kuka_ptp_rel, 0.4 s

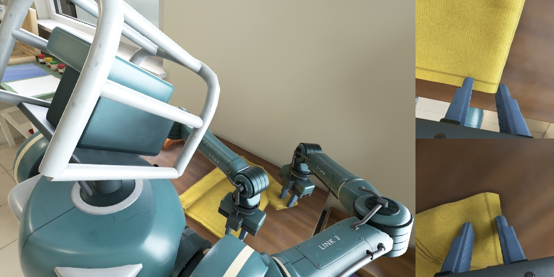R joints 102 31 -114 76 -75 76 -109, 554 -195 14, 0 1 -100, -51 -86 0, 29. L joints 91 -9 -90 96 -89 90 -74, 295 -132 38, 0 0 -100, 2 -100 0, 30. Torso joints 263. Base. Camera -99 -248 614, 70 45 -56, 60 -79 12

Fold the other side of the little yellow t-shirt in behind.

R: GRIP(29.7)
L: PTP_REL {A1 -0.71, A2 -0.02, A3 -0.88, A4 0.00, A5 -0.78, A6 -0.69, A7 0.01}
